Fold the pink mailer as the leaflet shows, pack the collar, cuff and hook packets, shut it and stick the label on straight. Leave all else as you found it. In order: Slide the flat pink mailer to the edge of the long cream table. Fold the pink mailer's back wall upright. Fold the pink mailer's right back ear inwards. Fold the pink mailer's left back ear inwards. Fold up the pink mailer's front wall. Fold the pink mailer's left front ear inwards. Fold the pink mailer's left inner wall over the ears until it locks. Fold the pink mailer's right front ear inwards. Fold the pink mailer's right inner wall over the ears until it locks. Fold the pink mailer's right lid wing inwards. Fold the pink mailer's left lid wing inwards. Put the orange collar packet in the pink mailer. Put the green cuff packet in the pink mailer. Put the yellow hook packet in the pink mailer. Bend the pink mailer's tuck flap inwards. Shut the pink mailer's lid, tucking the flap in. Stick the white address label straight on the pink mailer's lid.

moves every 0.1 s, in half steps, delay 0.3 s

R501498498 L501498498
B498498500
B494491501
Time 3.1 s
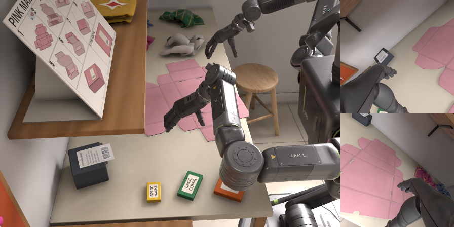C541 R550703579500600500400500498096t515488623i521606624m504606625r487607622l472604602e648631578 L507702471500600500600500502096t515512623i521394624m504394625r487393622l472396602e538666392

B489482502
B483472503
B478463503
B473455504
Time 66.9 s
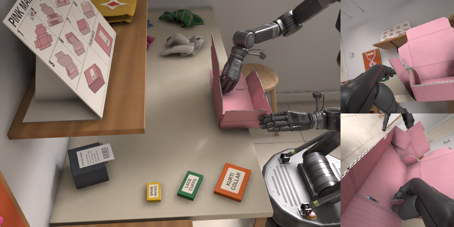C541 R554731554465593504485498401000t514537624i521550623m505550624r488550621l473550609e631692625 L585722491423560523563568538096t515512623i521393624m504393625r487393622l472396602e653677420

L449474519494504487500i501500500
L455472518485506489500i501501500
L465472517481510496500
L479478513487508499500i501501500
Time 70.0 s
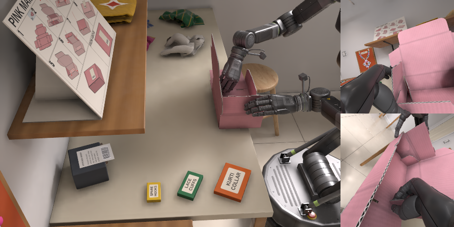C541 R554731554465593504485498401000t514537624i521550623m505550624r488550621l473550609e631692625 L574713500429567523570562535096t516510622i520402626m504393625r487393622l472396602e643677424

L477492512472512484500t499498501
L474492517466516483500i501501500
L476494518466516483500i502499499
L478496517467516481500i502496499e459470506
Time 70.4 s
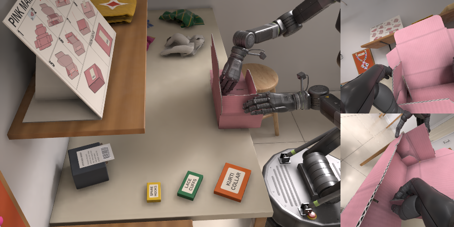C541 R554731554464593504485498401000t514537624i521550623m505550624r488550621l473550609e631692625 L572713501433572519574561527096t516510622i520403627m504393625r487393622l472396602e641675424

L481500517467516476500i503492498e456468509
L484502516467516476500i503490497e458470513
L485506517467516476500i503491497e460474516
L487506514468516475500i503491497e461472515
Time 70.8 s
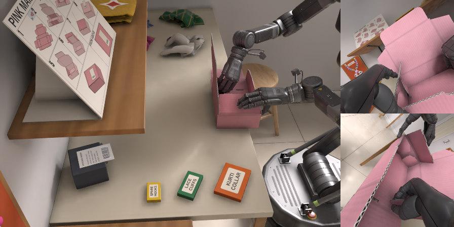C541 R553731554464593504485498401000t515537624i521550623m505550624r488550621l473550609e631692625 L569712503444583508583555506096t515512622i520405627m504393625r487393622l472396602e635671425

L491508511472518477500i503491497e465470512
L495506504476524477500i503492497
L499506497483530478500i502494497
L503506490487534479500
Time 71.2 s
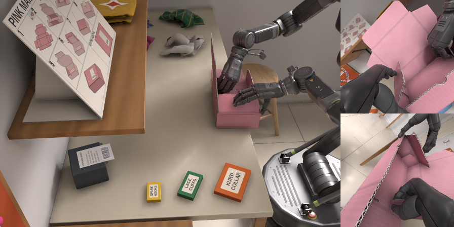C541 R553731554464593504485498401000t515537624i521550623m505550624r488550621l473550609e631692625 L568713505458591495590541488096t516511623i521397625m504393625r487393622l472396602e627665427

L506508490491536481500t499494501i502500500m500504500r500504500l500502501
L502506492491536481500t499497500i502500500m500502500r500502500l500501501
L494504494492536479500t498495501i502504501m500504500r500504500l500502501
L487500495494534475500t498496501i502505502
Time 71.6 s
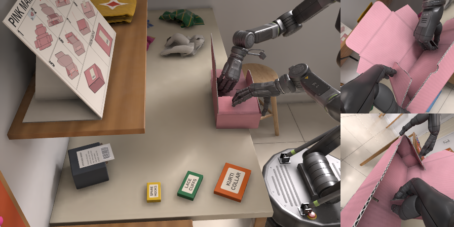C541 R553731554464593504485498401000t515537624i521550623m505550624r488550621l473550609e631692625 L569714504469595492590526465096t516509623i521392623m504393625r487393622l472396602e624658425

L484498495496534475500t499498502i501502501r500501500e481438496
L481496496496534475500t500500501i500505501m500504501r500503500l500501501e475434504
L480498498496534475500t501500500i499505501m500505501r500504500l500501501e470436512
L482498499496532475500t501498499i499506500m501505500r500505500l500502501e467438520
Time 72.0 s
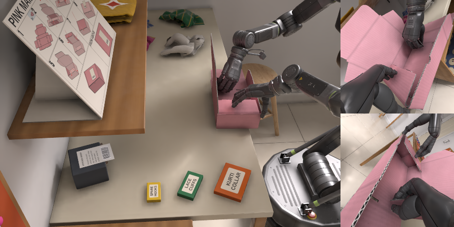C541 R553731554464593504485498401000t515537624i521550623m505550624r488550621l473550609e631692625 L568715503481598493582512444092t514504624i522396625m504397625r487398622l472400605e624649421

L482498499495532476500t501501500i499501500m501501500r500505500l500503502
L482498499493532477500t500495501i500503500m501502500r500504500l500503501
L481500501493534480500t500491501i500505501m501503501r500505500l500504502
L481502505493536484500t500488501i500507501m501503501
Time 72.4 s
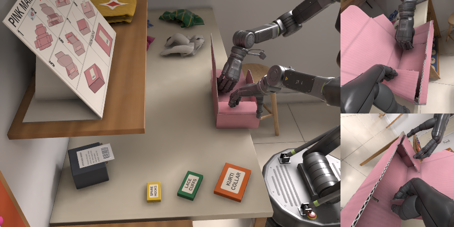C541 R553731554464593504485498401000t515537624i521550623m505550624r488550621l473550609e631692625 L565714502495600494568498426086t515503624i521402626m503402625r487402622l472403606e619636423

L481506505491540488500
L483508506489540491500t500494500i500504500m500501500r500503500l500502501
L483510509490540494500i500503500m500501500r500503500l500502501
L483512509490540497500t500497499r500503500l500502501
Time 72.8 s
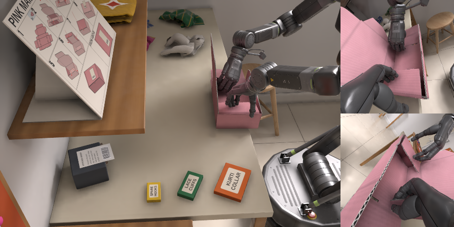C541 R553731554464593504485498401000t514537624i521550623m505550624r488550621l473550609e631692625 L562713502504599489548489413072t515494626i521407626m504408625r487407622l472406608e613629429

L484514507491538499500t500497499i500503499m500501500r500504500l500503501
L484522507494534506500t500496499i500504499m500501500r500504500l500504501
L485532505499530513500t500495499i500505499m500503500r500506500l500505500e496520511
L490536501503522518500t500493499i500506500m500505501r500505500l500505500
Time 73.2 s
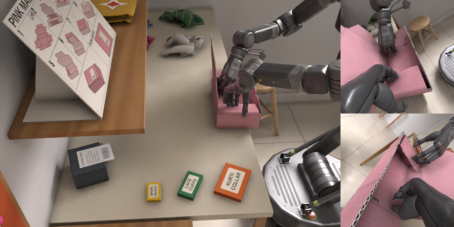C541 R553731554464593504485498401000t514537624i521550623m505550624r488550621l473550609e631692625 L558714503502598482522482404063t515489625i521410626m504412625r488411622l472409609e609633434

L496534495505512519500t500493499i500507500m500506500r500507500l500506500
L500532493506504517500t500494499i500507500m500506500
L500530493506500517500t501493500i500507500m500505500r500506500l500506500
L500528493505500515500t500498500i500503500
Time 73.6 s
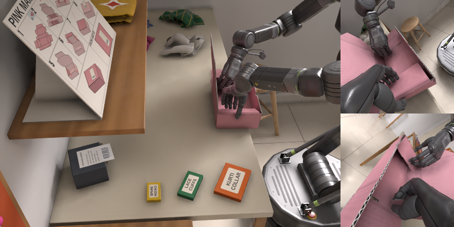C541 R553731554464593504485498401000t514537624i521550623m505550624r488550621l473550609e631692625 L555719504490598483507484401052t515483624i521417625m504416625r488417622l472415609e608637437

L500526493506500513500t500497500i500504500m500504500r500506500l500506500
L502522492506500510500t500497500i500504500m500504500r500506500l500505500
L502518492507498508500m500504500
L501516494505498507500t500497500i500504500m500503500r500503500l500503500
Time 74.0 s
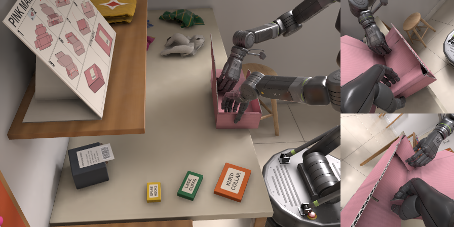C541 R553731554464593504485498401000t514537624i521550623m505550624r488550621l473550609e631692625 L555724502478597488507490401041t515478624i521422625m504422625r488423622l472422609e611640433

L500514496503498506500t500497500i500504500m500503500r500503500l500503500
Lt500497499i500504499m500503500r500503500l500503500
Lt500497499i500504499m500503500r500503500l500503500
L498502499t500505500i500501500m500501500r500497500l500497500
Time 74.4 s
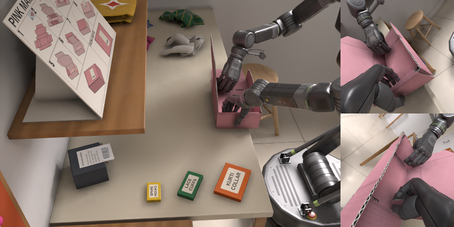C541 R553731554464593504485498401000t514537624i521550623m505550624r488550621l473550609e631692625 L555727501472596492509494401034t515475624i521426625m504426625r488429622l472427609e614643430

Lt500506501r500496500
Lm499500501r500495500
R497500501500500500500 L497500501t500502501r500499500
hold
